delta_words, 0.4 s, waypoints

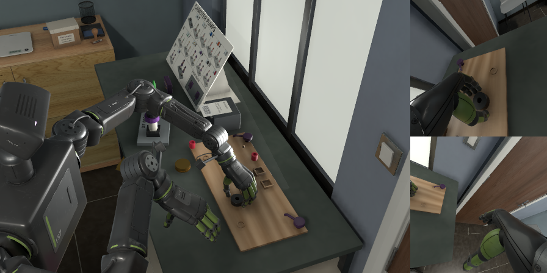R -34 903 716, 0 100 0, 99 0 -15, 96, tips 15 -12 123, 21 106 124, 4 106 125, -13 107 122, -28 104 102. L 103 1155 1031, -1 100 0, -79 0 61, 49, tips 15 -15 124, 21 -78 126, 4 -79 125, -12 -79 122, -28 -81 110. Base. Camera 1183, 0 65 76, 100 0 0

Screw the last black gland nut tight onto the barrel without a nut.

R right 0 tipaway 0 L down 3 near 1 tipaway 0 close 26t500492500i500510500m500509500r500510500l500506500 B500500500
